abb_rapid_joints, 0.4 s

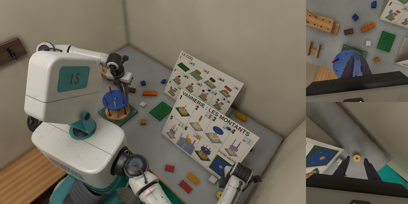R joints 92 121 -87 111 91 -95 61, 198 -590 827, 0 0 -100, -95 -32 0, 56. L joints 128 22 -109 101 -66 80 -98, 448 71 955, 18 3 -98, 16 -99 0, 24. Torso joints 238. Base. Camera -184 -427 1812, 57 28 -77, 45 -89 0
T_ROB_R: MoveAbsJ [92.0,121.0,-86.5,110.7,91.0,-95.1,61.3], vmax, fine, tool0;
T_ROB_R: g_MoveTo 56.3;
T_ROB_L: MoveAbsJ [128.2,22.2,-108.5,101.1,-66.4,80.1,-98.5], vmax, fine, tool0;
T_ROB_L: g_MoveTo 23.6;
Set_torso [237.5];
Set_base [0.0,0.0,0.0];

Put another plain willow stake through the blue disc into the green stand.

T_ROB_L: MoveAbsJ [131.0,25.1,-107.2,90.5,-64.2,88.2,-109.5], vmax, fine, tool0;
